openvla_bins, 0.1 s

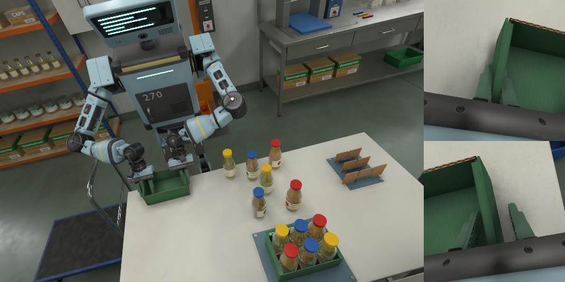R -303 245 1069, 22 95 23, -97 24 -4, 44. L -120 191 1073, 23 95 20, -97 24 -4, 9. Base. Camera 878, -15 -72 -68

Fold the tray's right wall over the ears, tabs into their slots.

127 128 128 126 127 130 102 128 128 128 128 128 128 1 128 128 128
